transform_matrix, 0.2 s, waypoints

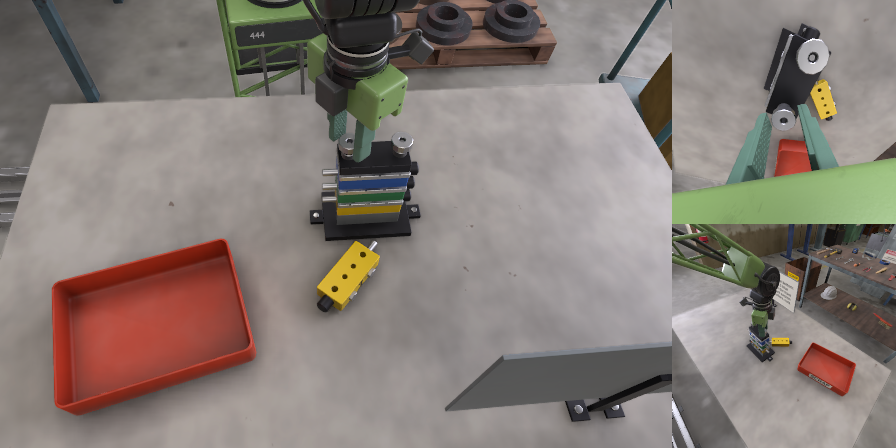R 807 8 169, 0 0 -100, 87 49 -1, 35. Base. Camera 1205 -108 638, -52 13 -85, 21 98 3
matrix: -0.492 0.871 -0.004 0.807 0.871 0.492 -0.004 0.008 -0.002 -0.005 -1.000 0.169; gripper: 0.035
base: 0.000 0.000 0.000

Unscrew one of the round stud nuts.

matrix: -0.156 0.988 0.004 0.807 0.988 0.156 -0.003 0.008 -0.004 0.003 -1.000 0.169
